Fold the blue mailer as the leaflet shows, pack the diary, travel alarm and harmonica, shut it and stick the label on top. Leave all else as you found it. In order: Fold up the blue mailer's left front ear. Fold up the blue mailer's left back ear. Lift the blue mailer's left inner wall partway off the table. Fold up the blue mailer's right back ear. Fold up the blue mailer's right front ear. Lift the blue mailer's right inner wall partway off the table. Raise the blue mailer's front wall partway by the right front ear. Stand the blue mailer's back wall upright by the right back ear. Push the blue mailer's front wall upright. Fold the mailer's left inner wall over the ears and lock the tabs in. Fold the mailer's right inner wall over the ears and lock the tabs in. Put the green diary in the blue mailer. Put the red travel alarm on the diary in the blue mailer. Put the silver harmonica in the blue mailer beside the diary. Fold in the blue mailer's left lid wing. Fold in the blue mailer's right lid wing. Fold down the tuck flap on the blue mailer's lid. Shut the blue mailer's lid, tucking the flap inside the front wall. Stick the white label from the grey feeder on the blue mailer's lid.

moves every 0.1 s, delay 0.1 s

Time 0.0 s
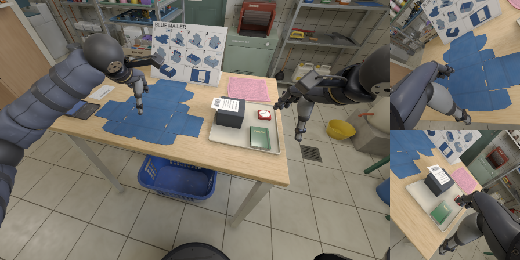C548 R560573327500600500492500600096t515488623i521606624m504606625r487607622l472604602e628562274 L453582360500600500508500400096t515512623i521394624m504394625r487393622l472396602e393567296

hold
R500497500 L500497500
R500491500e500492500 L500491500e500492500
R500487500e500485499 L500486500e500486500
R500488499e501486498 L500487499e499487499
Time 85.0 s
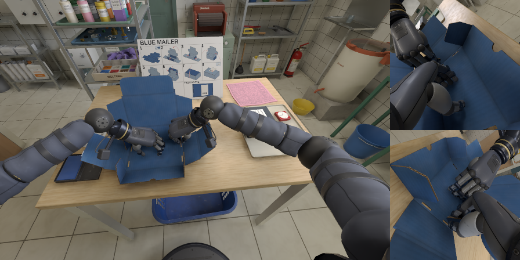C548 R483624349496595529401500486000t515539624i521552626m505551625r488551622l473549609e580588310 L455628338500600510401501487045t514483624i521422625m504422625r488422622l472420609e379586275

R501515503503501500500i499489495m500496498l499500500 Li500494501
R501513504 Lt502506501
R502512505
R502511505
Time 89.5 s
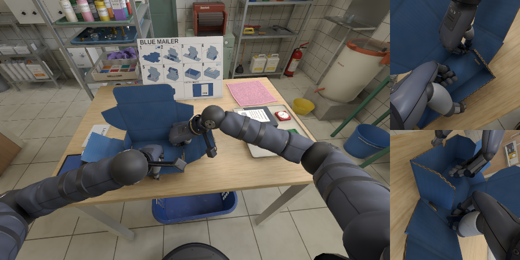C548 R483627348494593536401499485000t516539624i521552626m505551625r487550621l472548609e582591307 L467621319500600501503501400050t515487624i521422626m504422625r488421622l472419609e392599278

L499492516t500496500
L498493517t500495500e500492507
L498495518t500494500e499492506
L498496519t501493500
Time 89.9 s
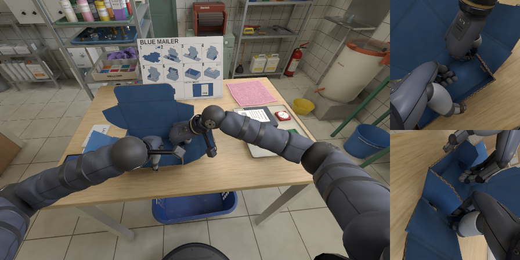C548 R483628349494593536401499486000t516539624i520552626m505551625r487550621l473548609e582591307 L466617325500600500503500400052t514489625i521422626m504422625r488421622l472419609e392596281

L498498519t501492500
L498500518t501492500
L499501513t501491499
hold
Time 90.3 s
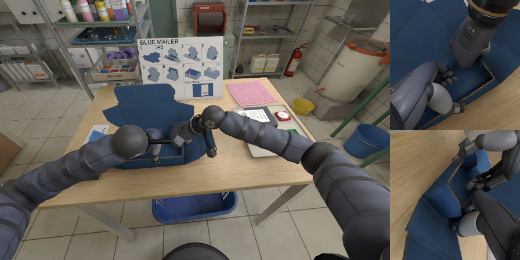C548 R483628349494593536401499486000t516539624i520552626m505551625r487550621l473548609e582591307 L465616331500600500503500400051t514487625i521422626m504422625r488421622l472419609e393595283

Lt501491499
hold
R502511501500500499500
R502511501504501501500 L499502503t502492499
R502511500509502502500
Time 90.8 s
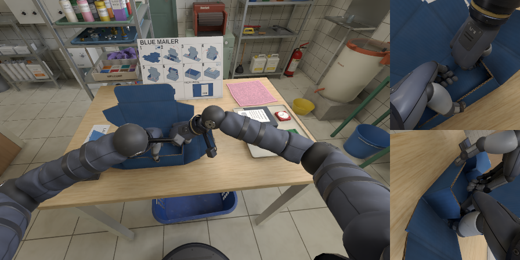C548 R483628349494593537401499486000t516539624i520552626m505551625r487550621l473548609e582591307 L465616332500600500503500400049t514486624i521422626m504422625r488421622l472419609e393594284

R503512499513503504500 L499502504500501500500
R503512499516503505500 Lt502493500
R503513499517503505500 L499501504500501500500
R502513499517503505500 L500501504500501500500
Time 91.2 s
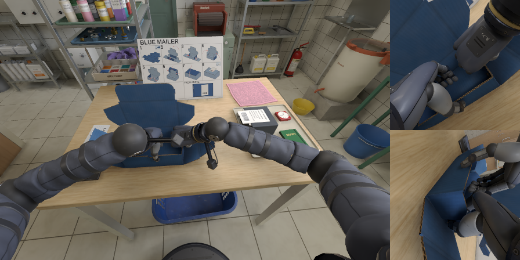C548 R483628348489584554401494488000t515539624i520551625m505551625r487550621l472549610e587596302 L465616332500600500502500400047t515484624i521422626m504422625r488421622l472419609e392594283

R502512500515503504500
R502511500512503503500
hold
R501511500503501500500 Lt502496500
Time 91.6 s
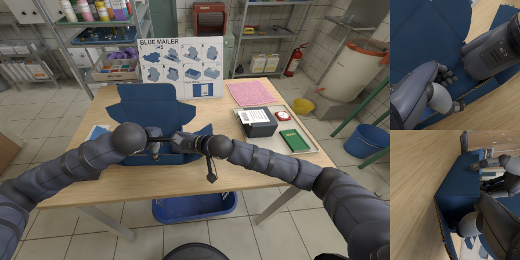C548 R483628348486569571401489491000t516538625i521551625m505551625r487550621l471550610e589603294 L465616332500600500501500400045t515482624i521422626m504422625r488421622l472419609e392594283

Lt502497500
Lt502498500
L500499501
L501486496t501499500
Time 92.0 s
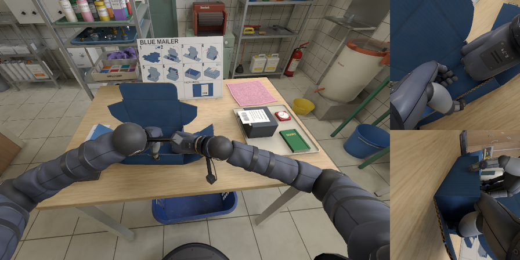C548 R483628348486570570401489492000t516538625i521551625m505551625r487550621l472550610e589604294 L465616332500600500501500400045t516482625i521422626m504422625r488421622l472419609e392594283

L500473492500501500500
L495471492501507501500t499502500
L486476495502514503500t499503500
L475481497503525505500t499503500
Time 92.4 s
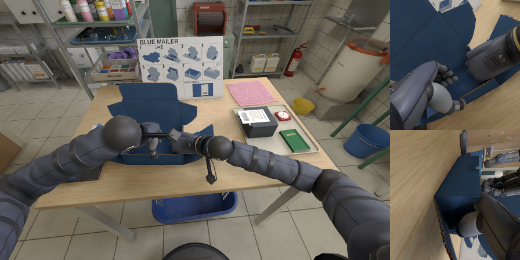C548 R483628348486570570401489491000t516538625i521551625m505551625r487550621l472550610e589604293 L464607330499600501497501400045t516481625i521422626m504422625r488421622l472419609e391591285

L466483499505535507500t499502500
L460486499507538507500
L458488500509537506500
L455489503514534505500
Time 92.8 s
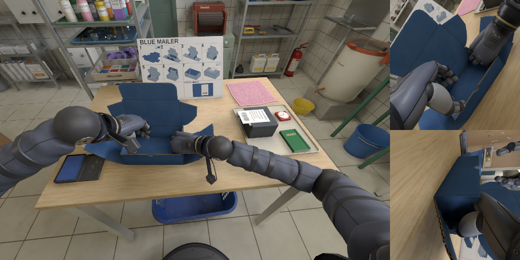C548 R483628348486570570401489491000t516538625i521551625m505551625r487550621l472550610e589604293 L451600329492599511453506412047t515484625i521422626m504422625r488421622l472419609e374580270

L454490505517531503500
L457493505517526501500
L461495506515521500500
L463497507513518500500
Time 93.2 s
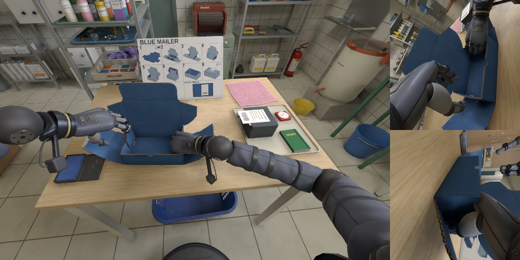C548 R483628348486570570401489491000t516538625i521551625m505551625r487550621l472550610e589604294 L433595331497594535419518445048t515484625i521422626m504422625r488421622l472419609e361566245

L462499508508517498500
L460501509503517497500
R501511501 L459501509500518495500
L457502509494519492500
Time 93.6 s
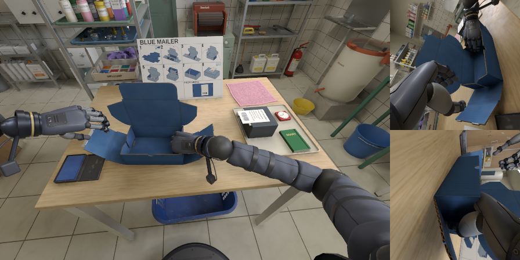C548 R483628348486570570401489491000t516538625i521551625m505551625r487550621l472550610e589604294 L417594334510588546408526470048t515484625i521422626m504422625r488421622l472419609e359558235

L453503508489520489500e507528533
L457512505490515489500e508525531
L464523502495508490500e506517518
L471534499498503492500
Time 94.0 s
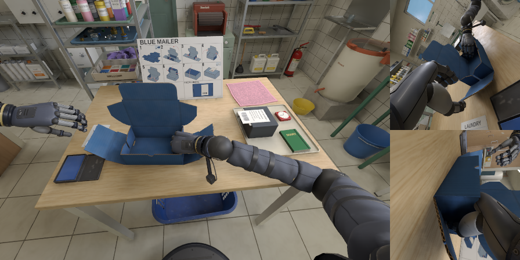C548 R483628348486570570401489491000t516538625i521551625m505551625r487550621l472550610e589604293 L399596336533589532408538490048t515484625i521422626m504422625r488421622l472419609e361567244

L476539498500501494500
L485530499500500496500
L494513500
hold
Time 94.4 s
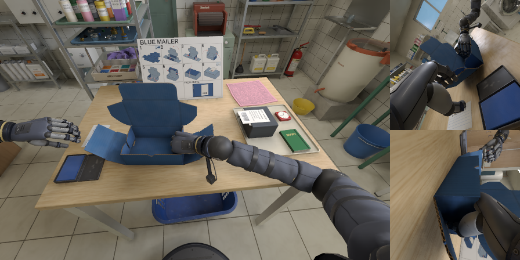C548 R483628348486570570401489491000t516538625i521551625m505551625r487550621l472550610e589604294 L389609335543585530412547493048t515484625i521422626m504422625r488421622l472419609e363573247

hold
L501501501
hold
L501503504
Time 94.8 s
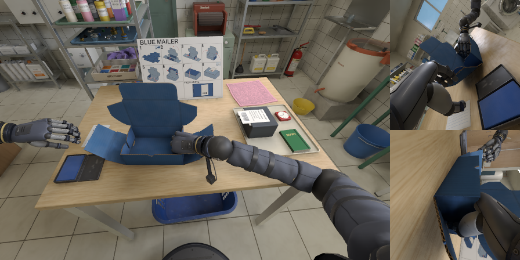C548 R483628348486570570401489491000t516538625i521551625m505551625r487550621l472550610e589604294 L389610335543585530412547492048t515484625i521422626m504422625r488421622l472419609e363573248

L505510512500503499500
L510516520500506498500
L514517524500506498500
L518512521500505498500
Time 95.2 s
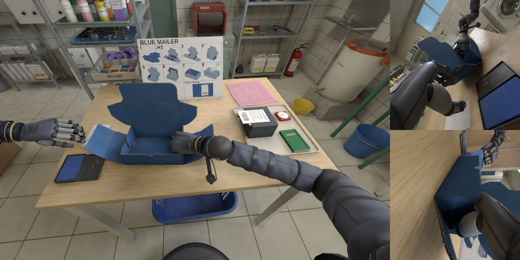C548 R483628348486570570401489491000t516538625i521551625m505551625r487550621l472550610e589604294 L391613340546584528413549496048t515484625i521422626m504422625r488421622l472419609e366578254

L523501512
L527493504
L528489501
L528487501e495494494
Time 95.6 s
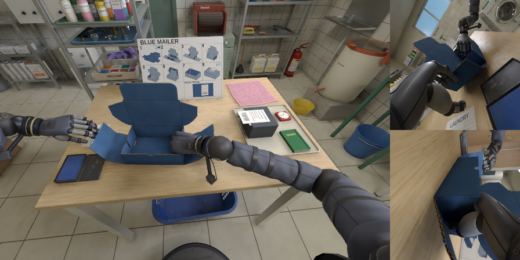C548 R483628348486570570401489492000t516538625i521552625m505551625r487550621l472550610e589604294 L400614345549583526414550500047t515484625i521422626m504423625r488421622l472419609e369581260

L528487501
L528487501499500502500
L529488501500500503500
L527489501500500504500
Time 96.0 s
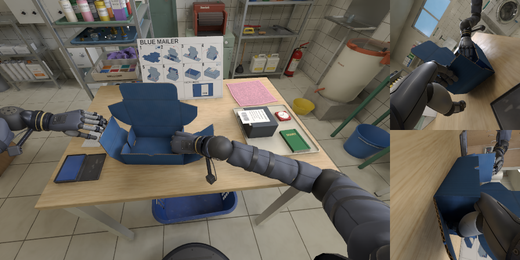C548 R483628348486570570401489492000t516538625i521552625m505551625r487550621l472550610e589604294 L412608345548584526413549500047t515484625i521422626m504422625r488421622l472419609e368579259

L523492500500500503500
L520495500500499503500m500499501
L518497501501499505500
L517498503504498506500
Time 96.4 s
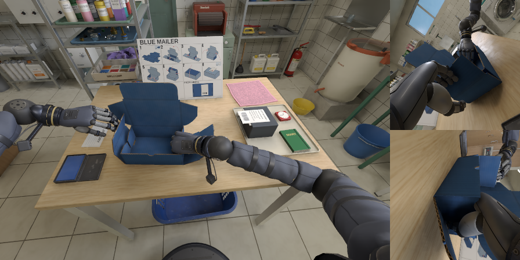C548 R483628348486570570401489491000t516538625i521552626m505551625r487550621l472550610e589604293 L422605345543587526410544500047t515484625i521423626m504422625r488421622l472419609e368578259

L517499505509497507500m500501500
L517502505512495508500m500501499
L517505505512495508500i501498500
L516508505511496508500e497497495
